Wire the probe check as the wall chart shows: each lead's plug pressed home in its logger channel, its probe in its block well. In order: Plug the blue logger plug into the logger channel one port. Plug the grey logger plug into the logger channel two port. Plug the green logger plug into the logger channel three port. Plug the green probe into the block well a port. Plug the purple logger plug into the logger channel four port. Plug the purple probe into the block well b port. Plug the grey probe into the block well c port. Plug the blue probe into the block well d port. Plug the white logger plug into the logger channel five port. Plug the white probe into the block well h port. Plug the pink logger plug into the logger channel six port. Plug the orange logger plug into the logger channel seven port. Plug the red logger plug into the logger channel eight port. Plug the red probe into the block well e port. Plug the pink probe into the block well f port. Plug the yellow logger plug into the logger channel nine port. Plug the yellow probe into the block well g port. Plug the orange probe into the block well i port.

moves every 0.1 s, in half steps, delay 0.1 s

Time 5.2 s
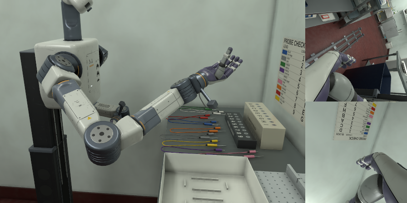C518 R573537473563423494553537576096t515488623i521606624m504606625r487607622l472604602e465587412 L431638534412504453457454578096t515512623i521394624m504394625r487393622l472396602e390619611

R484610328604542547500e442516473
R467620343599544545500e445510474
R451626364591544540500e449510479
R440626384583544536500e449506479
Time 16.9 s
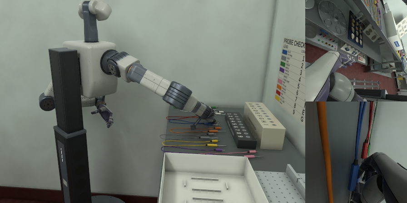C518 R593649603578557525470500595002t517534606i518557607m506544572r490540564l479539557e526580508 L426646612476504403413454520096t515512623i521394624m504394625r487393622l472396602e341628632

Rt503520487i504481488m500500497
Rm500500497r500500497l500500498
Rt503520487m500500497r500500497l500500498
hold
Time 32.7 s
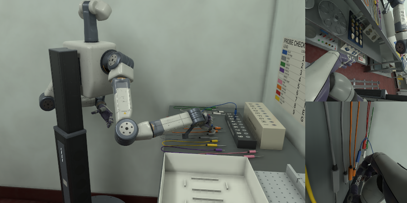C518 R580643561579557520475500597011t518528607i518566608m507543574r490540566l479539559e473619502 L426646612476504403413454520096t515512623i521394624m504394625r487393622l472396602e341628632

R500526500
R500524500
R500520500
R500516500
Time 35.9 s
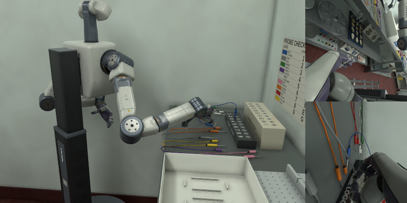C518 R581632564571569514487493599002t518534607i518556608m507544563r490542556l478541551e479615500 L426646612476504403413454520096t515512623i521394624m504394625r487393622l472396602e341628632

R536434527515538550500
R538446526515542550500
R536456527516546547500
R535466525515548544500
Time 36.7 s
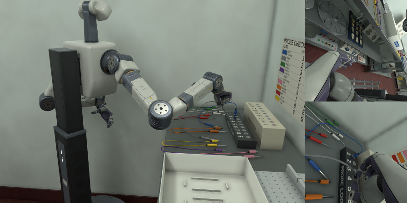C518 R593616573524597503551484584002t518534607i518556608m507545562r490543556l478542551e509599502 L426646612476503403413454520096t515512623i521394624m504394625r487393622l472396602e341628632

R533496524515558528500
R532498522517560526500
R532498522518560523500
R531502520518560519500
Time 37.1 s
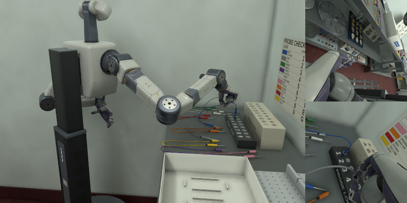C518 R599616578507599508581490557002t518533607i518556608m507545562r490543556l478542551e517596507 L426646612476504403413454520096t515512623i521394624m504394625r487393622l472396602e341628632

R530504521519560516500
R528508521520562512500
R528508521521562509500
R525508520521564505500
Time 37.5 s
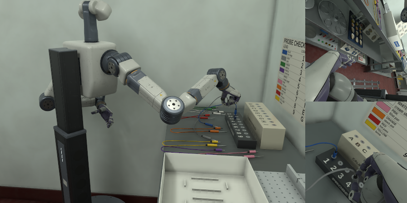C518 R605616582502598519598494519002t518533607i518556608m507545562r490543556l478542551e522599514 L426646612476504403413454520096t515512623i521394624m504394625r487393622l472396602e341628632

R525508520522562502500
R523510519523562499500
R523514519525560497500
R520514518527560492500
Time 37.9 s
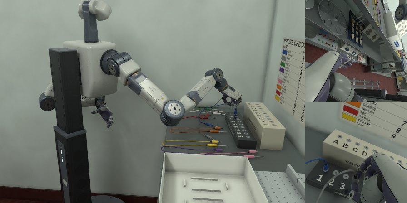C518 R610618586511594532597496478002t518533607i518556608m507545562r490543556l478542551e523605524 L426646612476504403413454520096t515512623i521394624m504394625r487393622l472396602e341628632

R521516520527558487500
R518520519525556488500
R515524518523552489500
R514530514518542491500
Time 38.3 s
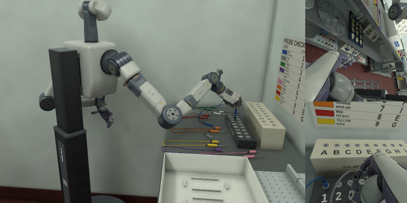C518 R614621590531586540582498443002t518533607i518556608m507545562r490543556l478542551e521614534 L426646612476504403413454520096t515512623i521394624m504394625r487393622l472396602e341628632

R509534512512530493500
R507530506507516497500
R503524501504508499500t503522485i504482487
R502514499
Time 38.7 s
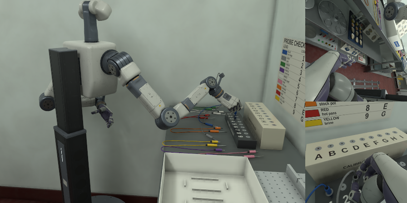C518 R616627592541582540570500429002t518534607i518556608m507545562r490543556l478542551e518620542 L426646612476504403413454520096t515512623i521394624m504394625r487393622l472396602e341628632

hold
hold
hold
R505504507
R511508513499500498500
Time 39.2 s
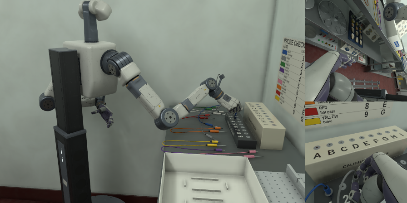C518 R616628592541582540570500428002t518534607i519557608m507545562r490543556l478542551e518620543 L426646612476504403413454520096t515512623i521394624m504394625r487393622l472396602e341628632

R521514526497500499500
R526516533497500497500
R525516531
R518512523497500497500
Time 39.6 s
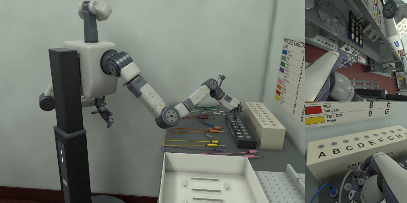C518 R620630596542582539570498428002t518534607i519557608m507545562r490543556l478542551e520620547 L426646612476504403413454520096t515512623i521394624m504394625r487393622l472396602e341628632

R511510511
R503512503
R500512500
R500512500
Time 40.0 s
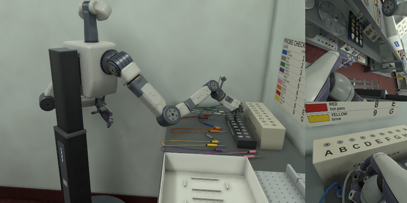C518 R622633599543582538570496428002t518534607i519557608m507545562r490543556l478542551e521620550 L426646612476504403413454520096t515512623i521394624m504394625r487393622l472396602e341628632

R500512500
R500512500
R500514500
R498514501
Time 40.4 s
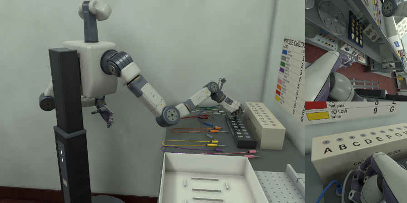C518 R622635599543582538570496428002t518534607i519557608m507545562r490543556l478542551e520620550 L426646612476504403413454520096t515512623i521394624m504394625r487393622l472396602e341628632

R498512501
hold
hold
hold
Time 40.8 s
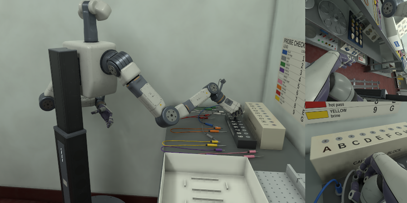C518 R622636599544582538570496428002t518534607i519557608m507545562r490543556l478542551e519620550 L426646612476504403413454520096t515512623i521394624m504394625r487393622l472396602e341628632

hold
hold
R501510502t502521486i504481486
R501516502
R501520502
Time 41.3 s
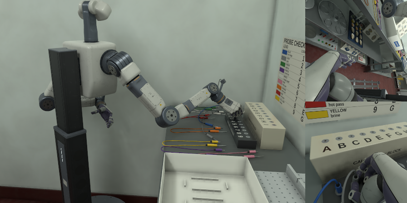C518 R622636599543582538570496428002t518534607i519557608m507545562r490543556l478542551e519621550 L426646612476504403413454520096t515512623i521394624m504394625r487393622l472396602e341628632

R499522503
R501526502501500502500
R501532502
R501534502
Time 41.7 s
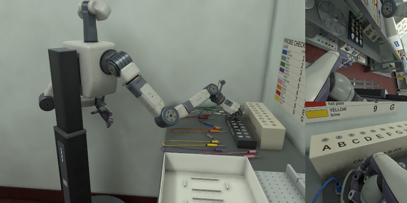C518 R622637599544581538570496428002t519534607i519557608m507545562r490543556l478542551e519621550 L426646612476504403413455520096t515512623i521394624m504394625r487393622l472396602e341628632

R501530502
hold
hold
R501510502t501511494i502489494
R501502502t500499500i500499500
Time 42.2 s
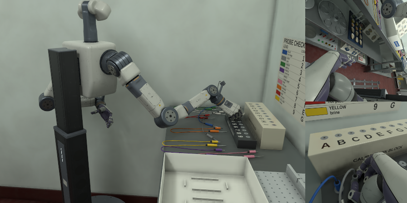C518 R622638599544581539570496428002t519534606i519557608m507545562r490543556l478542551e518621550 L426646612476504403413455520096t515512623i521394624m504394625r487393622l472396602e341628632

R501500502t500498500i500502500
Rt500495500i500504500
Rt499493500i499508500m500499503r500499502l500499501
Rt499495500i499508500m500499506r501496503l501498505
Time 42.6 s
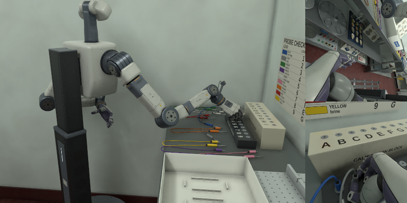C518 R622639599543582538570497428007t519531606i518560608m507545562r490543556l478542551e519621550 L426646612476504403413454520096t515512623i521394624m504394625r487393622l472396602e341628632

R500498500t499499500i499505500r500499505l500499503
Ri499501500m499500506r500499503l501498505
Ri500499500m499500506r500501505l501499504
R499494498m500500505
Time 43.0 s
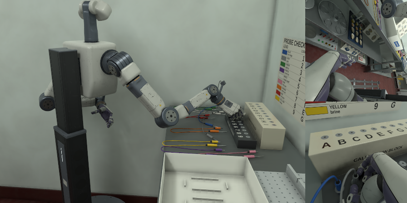C518 R622638599543582538570497428012t518528606i517566608m506544570r490541561l478540556e519621551 L426646612476504403413454520096t515512623i521394624m504394625r487393622l472396602e341628632

R496486495r500501503l500500502
R488472492500498500500m500500502r500500502l500500502
R481456490498494501500
R476440494494486500500
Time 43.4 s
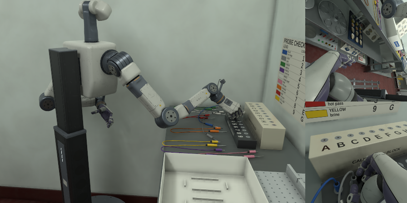C518 R621635598543582538570497429011t518528606i518565608m506544574r490541565l479539559e519621550 L426646612476503403413454520096t515512623i521394624m504394625r487393622l472396602e341628632

R473430502488476503500r500499501e516478464
R474424515484462502500
R474422527480450504500
R474424538476442505500
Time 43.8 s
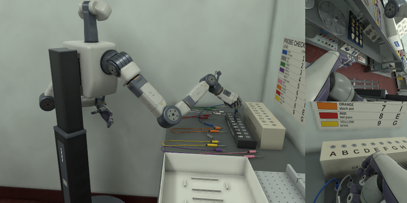C518 R615622599535585539582492443011t518528606i518565608m506544574r490540566l479539560e521618544 L426646612476504403413454520096t515512623i521394624m504394625r487393622l472396602e341628632

R474424543474440506500
R475426546475438503500
R477432546475438501500
R479440545476438499500
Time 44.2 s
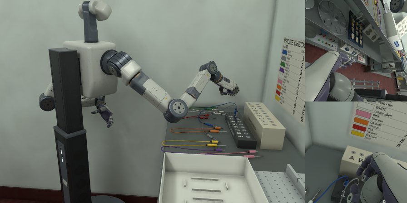C518 R610608607518592534597488481011t518528606i518565608m506544574r490540566l479539560e528609540 L426646612476503403413454520096t515512623i521394624m504394625r487393622l472396602e341628632

R480448547477438496500
R480458549478438494500
R482466548479438491500
R484470547480438488500
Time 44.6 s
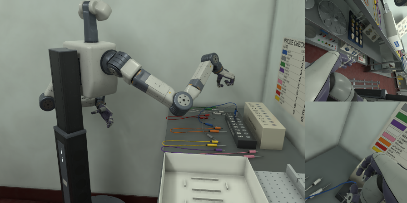C518 R605598616509596525596485523011t518528606i518565608m506544574r490540566l479539560e534601541 L426646612476503403413454520096t515512623i521394624m504394625r487393622l472396602e341628632

R485474549482438486500
R485476549483438483500
R483484550482440481500
R486488551485440478500
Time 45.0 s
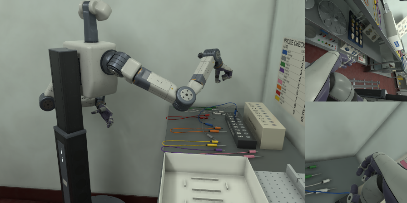C518 R602594625510598516577482561011t518528606i518565608m506544574r490540566l479539560e538595545 L426646612476503403413454520096t515512623i521394624m504394625r487393622l472396602e341628632

R486496551487440477500
R486500553488440475500
R486504553489442472500
R488510552489442468500
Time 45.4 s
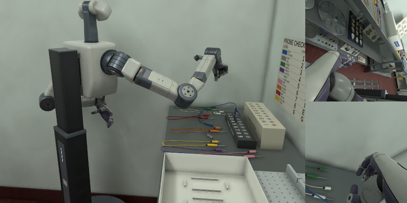C518 R600593634520597513544479587011t518528606i518565608m506544574r490540566l479539560e540593549 L426646612476504403413454520096t515512623i521394624m504394625r487393622l472396602e341628632

R489518554491444465500
R491528555494446462500
R493536554495448461500
R496548555497450458500
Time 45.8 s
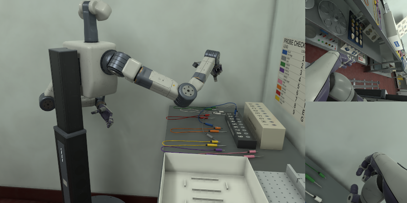C518 R598596645537591518504479598011t518528606i518565608m506544574r490540566l479539560e540593553 L426646612476504403413454520096t515512623i521394624m504394625r487393622l472396602e341628632

R498560555496454457500
R502578555497458454500
R506594554497462454500
R511608551497466454500
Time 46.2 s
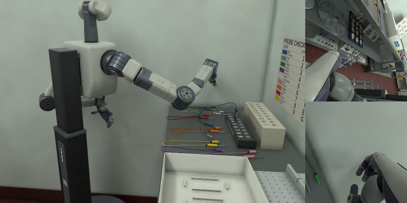C518 R599608656555578530470485594011t518528606i518565608m506544574r490540566l479539560e538598557 L426646612476504403413454520096t515512623i521394624m504394625r487393622l472396602e341628632

R513614549498470456500
R512610541500474461500
R509596529501480470500
R507570517501488480500
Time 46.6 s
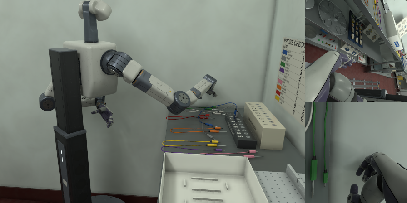C518 R601628665567562541450497587011t518528606i518565608m506544574r490540566l479539560e533606562 L426646612476504403413454520096t515512623i521394624m504394625r487393622l472396602e341628632

R504548509500494489500
R500526504
hold
R500502500
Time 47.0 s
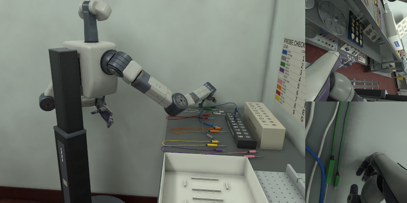C518 R602637667569557544446500584011t518528606i518565608m506544574r490540566l479539560e531609565 L426646612476504403413454520096t515512623i521394624m504394625r487393622l472396602e341628632

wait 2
R510512503500506500500t499498500i499502500
R517524504500512500500
R522534506498516501500i500502500
R522534506498514501500
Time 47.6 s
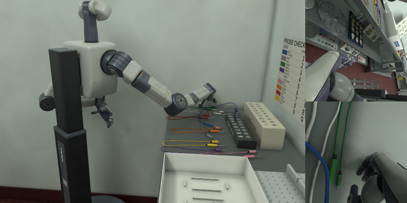C518 R604639667571557542449500586013t517527606i517567608m506544574r490540566l479539560e530610567 L426646612476504403413454520096t515512623i521394624m504394625r487393622l472396602e341628632

R515532505500510500500
R505532502
R501528497
R499524498
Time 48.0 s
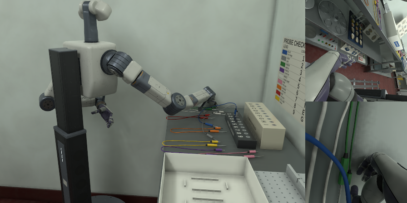C518 R607645668573558536456500590014t517527606i517568608m506544574r490540566l479539560e529611571 L426646612476503403413454520096t515512623i521394624m504394625r487393622l472396602e341628632

R500518500
R501514502
hold
R500504500
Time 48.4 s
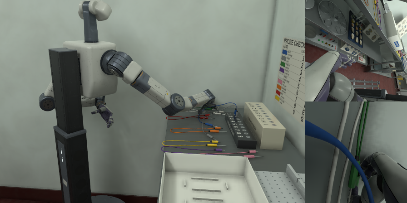C518 R607649668573557536456500590014t517527606i517568608m506544574r490540566l479539560e528612572 L426646612476504403413454520096t515512623i521394624m504394625r487393622l472396602e341628632

hold
hold
R500502500t501505500i500495500
R500498500
hold
